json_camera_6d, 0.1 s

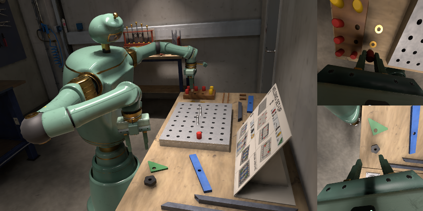R -75 150 895, 12 90 42, 99 -14 2, 50. L 212 -125 1555, 10 90 43, -31 44 -85, 23. Base. Camera 674, -10 -90 -42
{"right": {"position": [-0.075, 0.150, 0.895], "rotation": [-0.073, -0.414, 0.907, 0.991, -0.136, 0.018], "gripper": 0.050}, "left": {"position": [0.212, -0.125, 1.555], "rotation": [0.946, 0.042, -0.321, -0.306, 0.436, -0.846], "gripper": 0.023}, "base": [0.000, 0.000, 0.000]}

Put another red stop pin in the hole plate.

{"right": {"position": [-0.075, 0.151, 0.895], "rotation": [-0.073, -0.414, 0.907, 0.991, -0.136, 0.018], "gripper": 0.050}, "left": {"position": [0.186, -0.106, 1.498], "rotation": [0.935, 0.058, -0.350, -0.339, 0.434, -0.835], "gripper": 0.014}, "base": [0.000, 0.000, 0.000]}
